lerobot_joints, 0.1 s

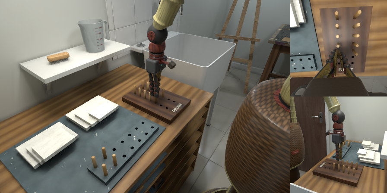R joints -10 25 37 92 0 26 -1, 557 90 834, -1 0 -100, 17 -98 0, 9. Torso joints 265. Base. Camera 42 613 1310, 62 -55 -56, -67 -75 -1
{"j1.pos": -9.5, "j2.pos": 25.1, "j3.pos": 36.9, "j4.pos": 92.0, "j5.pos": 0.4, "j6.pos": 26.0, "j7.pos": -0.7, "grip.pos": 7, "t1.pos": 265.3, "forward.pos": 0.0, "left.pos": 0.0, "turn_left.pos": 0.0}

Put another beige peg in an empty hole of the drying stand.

{"j1.pos": -9.5, "j2.pos": 25.6, "j3.pos": 37.1, "j4.pos": 91.7, "j5.pos": 0.5, "j6.pos": 25.3, "j7.pos": -0.9, "grip.pos": 0, "t1.pos": 265.2, "forward.pos": 0.0, "left.pos": 0.0, "turn_left.pos": 0.0}
